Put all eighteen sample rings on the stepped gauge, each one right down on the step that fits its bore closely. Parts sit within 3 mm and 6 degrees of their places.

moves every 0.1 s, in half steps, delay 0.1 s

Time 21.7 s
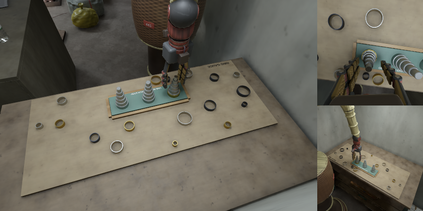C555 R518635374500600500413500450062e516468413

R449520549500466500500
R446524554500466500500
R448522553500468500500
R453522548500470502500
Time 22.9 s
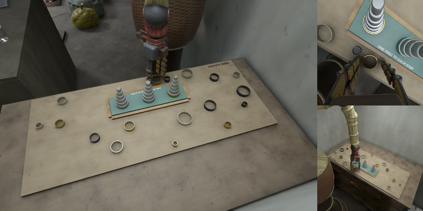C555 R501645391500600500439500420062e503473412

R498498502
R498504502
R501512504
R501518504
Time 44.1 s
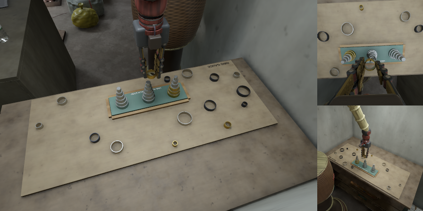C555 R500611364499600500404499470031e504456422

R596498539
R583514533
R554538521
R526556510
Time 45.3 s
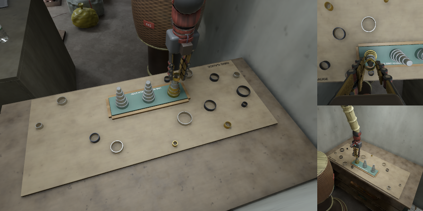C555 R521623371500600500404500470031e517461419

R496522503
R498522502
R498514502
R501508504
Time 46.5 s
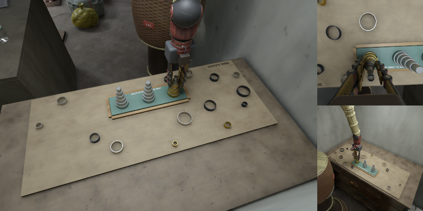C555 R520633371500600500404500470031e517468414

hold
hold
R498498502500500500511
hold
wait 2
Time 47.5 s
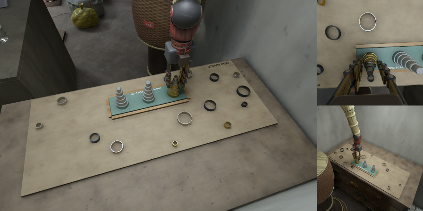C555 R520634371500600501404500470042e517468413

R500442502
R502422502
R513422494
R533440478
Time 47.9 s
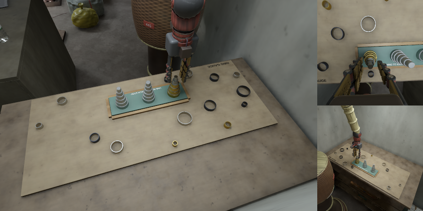C555 R521624371500600500404500470042e517461419

R553472463
R571500450500500500500
R580518444
R584524443
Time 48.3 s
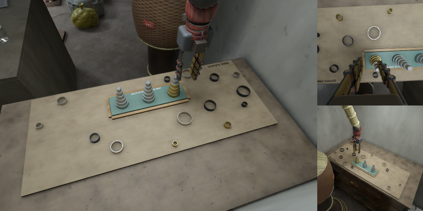C555 R530617363500600500404500471042e523459419

R582526446
R581528448
R578530446
R578534446
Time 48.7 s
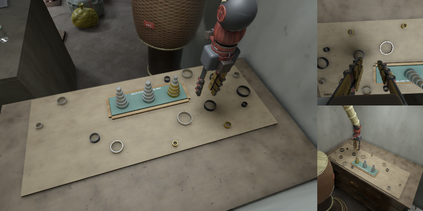C555 R548623351499600501404499470042e533469411

R576542447
R575548449
R564554457
R549558467
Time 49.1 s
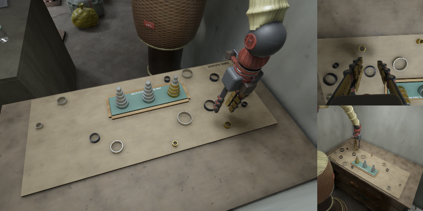C555 R564632339499600501404499471042e542482403

R531552481
R515540491
R504522499
R498508502
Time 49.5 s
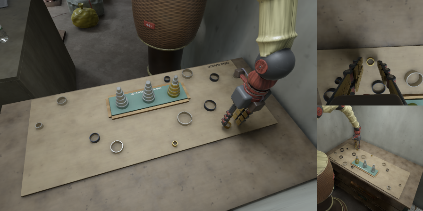C555 R572644333499600501404499470042e547494399

hold
hold
hold
hold
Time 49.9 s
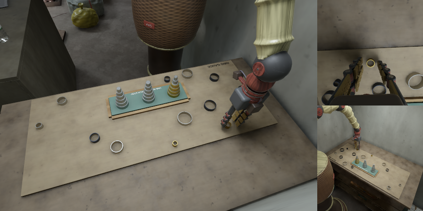C555 R572645333500600500404500470042e547496398

hold
hold
R497494505
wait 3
R498510502500500500473
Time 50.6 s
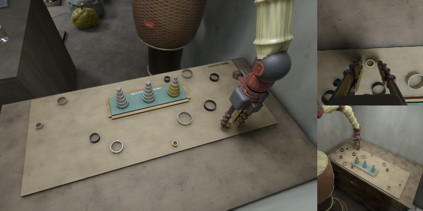C555 R571645334500600500404500470042e547495398

R498522502
R499522504
R500510502
R499502504
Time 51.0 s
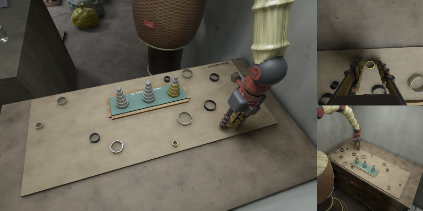C555 R571649334500600500404500471036e547498397

hold
R499498504
hold
hold
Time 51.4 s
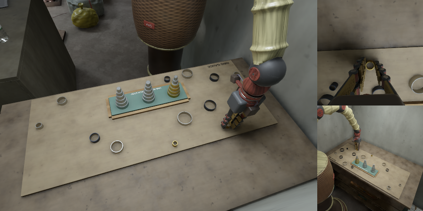C555 R571650334500600500404500470024e547499397

R498494502
R497476505
R491452508
R477424518
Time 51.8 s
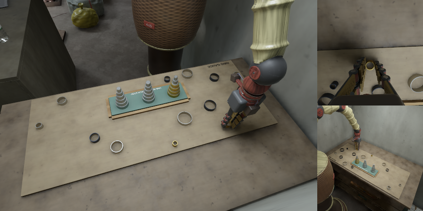C555 R571647334500600500404500470024e547498398

R459410531
R440412544
R428426555
R417444560
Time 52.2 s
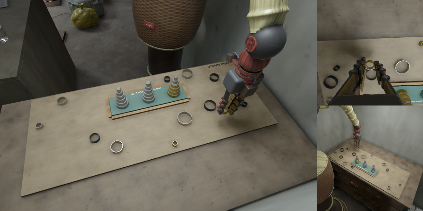C555 R561631341500600499404500470024e542481404

R415454561
R411462563
R410466566
R408470568
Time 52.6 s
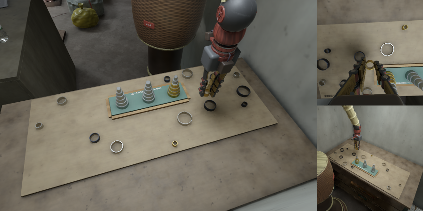C555 R544622353500600499404500470024e531468412

R410474568
R415480563
R426488555
R446500539
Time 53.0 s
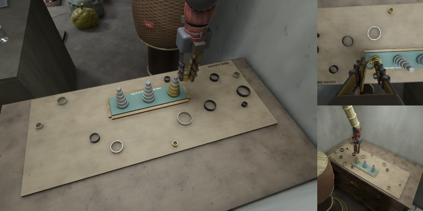C555 R526618367501600500404500470024e521459420

R465508524
R484508513
hold
hold
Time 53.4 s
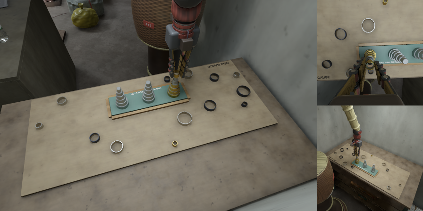C555 R520619371500600500404500470024e517458422

hold
R499510504
R498522502
R498524502
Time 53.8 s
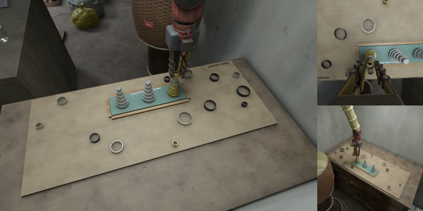C555 R520621371500600500404500470024e517458421

R500514500
R500508502
R501506504
R498506502
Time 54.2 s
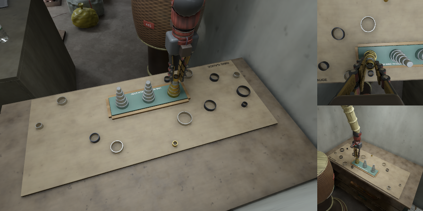C555 R520625371500600500404500470024e517462419

R498508502
R498510502
R500512502
R501512504
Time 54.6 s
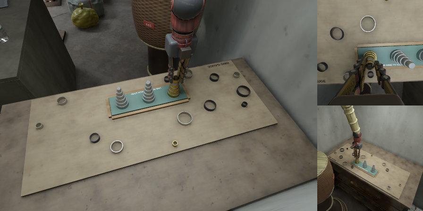C555 R520627371500600500404500470024e517463417

R499508504
R499502504
hold
hold
R498498502500500500511
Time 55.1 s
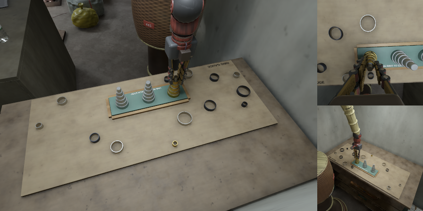C555 R520629371500600500404500470024e517465416

hold
hold
hold
hold
hold
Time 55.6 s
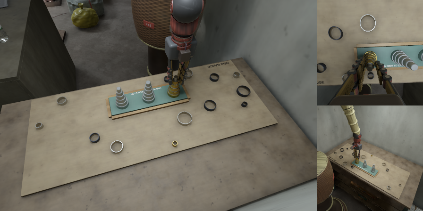C555 R520629371500600500404500470033e517465416

R501496504
hold
R501486504
R498468502
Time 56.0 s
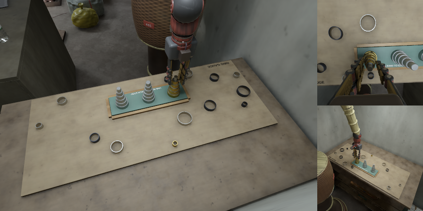C555 R520629371500600500404500470035e517465416

R500448498
R499438494
R500448476
R498474452
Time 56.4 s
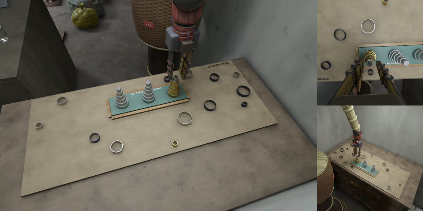C555 R520619369500600500404500470035e517459421

R498506429
R500528413
R499542409
R499544409
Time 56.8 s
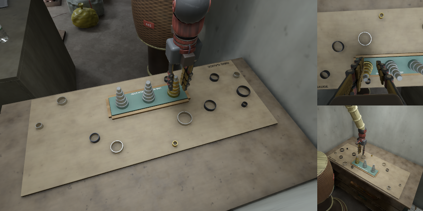C555 R520622354500600501404500470035e517464414

R497544411
R497542411
R497544411
R499546411
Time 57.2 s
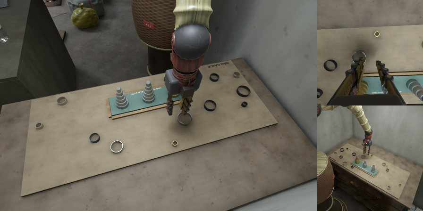C555 R520632334500600501404500470035e517478402

R498546417
R498542427
R499534445
R500526465
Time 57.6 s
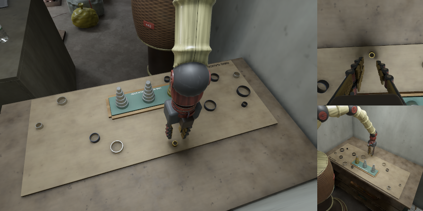C555 R519642317500600501404500471035e516495392

R499514484
hold
R500496500
hold
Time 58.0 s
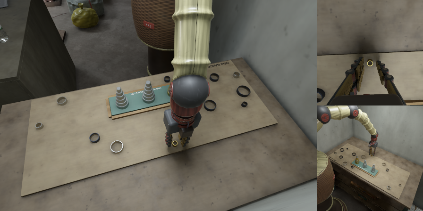C555 R519645313500600501404500470035e516501389

hold
R499510504500500500474
R499522504
R499524506
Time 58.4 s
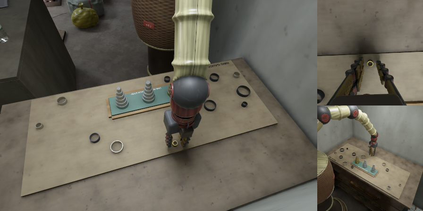C555 R519647313500600501404500470035e516502389

R500512502
hold
hold
hold
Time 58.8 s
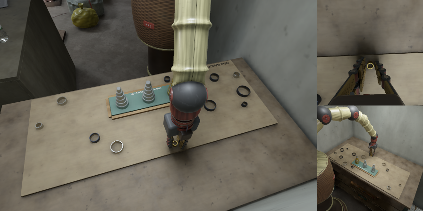C555 R519650313500600501404500471021e516505388

hold
hold
R498494502
R498476502
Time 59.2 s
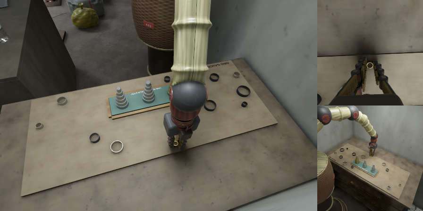C555 R519650314500600500404500470017e516505388

R499456508
R499440529
R499436557
R501436579
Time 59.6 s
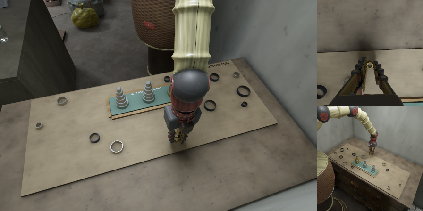C555 R519642317500600500404500471017e516498390

R501442591
R500448597502500500500
R498450598
R498450598
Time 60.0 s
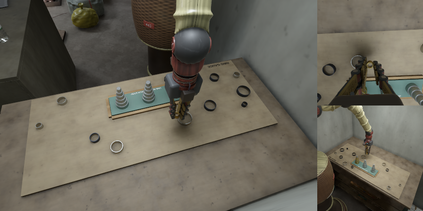C555 R520630335500600499404500471017e517480400

R500452597
R500454599
R500456599
R499464591
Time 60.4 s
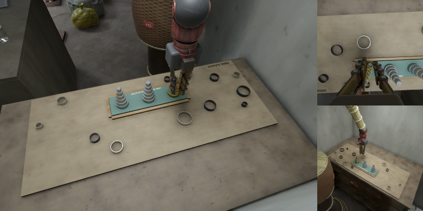C555 R520621355500600499404500470017e517466413

R499474579
R500490559
R500500536
R499504518
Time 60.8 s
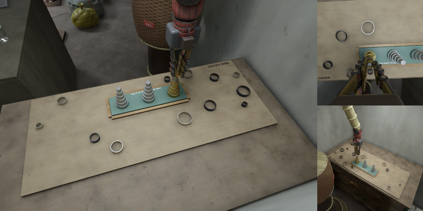C555 R520617370500600500404500470017e517457422

hold
hold
hold
hold
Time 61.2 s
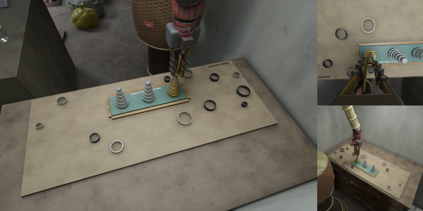C555 R520618371500600500404500470017e517457423

hold
R499500504
R499504504
R499508504
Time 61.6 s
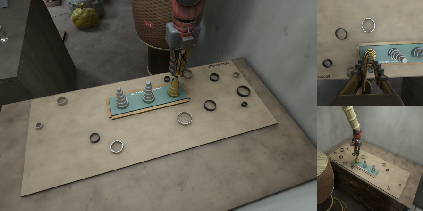C555 R520618371500600500404500470017e517457423

R498508502
R498508502
R498508502
R499508504
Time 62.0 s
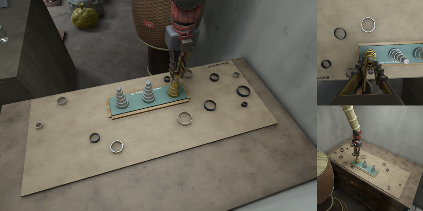C555 R520621371500600500404500470017e517459421

R501508504
R500510502
R498512502
R498512502
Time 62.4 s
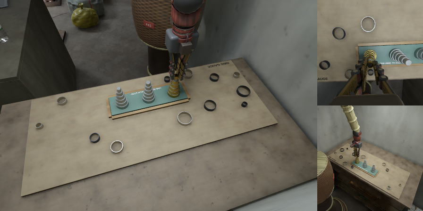C555 R520623371500600500404500470017e517460420

R499508504
hold
hold
hold
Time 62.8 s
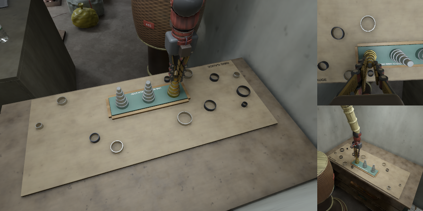C555 R520625371500600500404500470017e517462419

R500498502
R500498502500500500540
R500498502500500500540
R498498502500500500540
R498498502500500500540
R499498504498500500540
R501498504498500500540
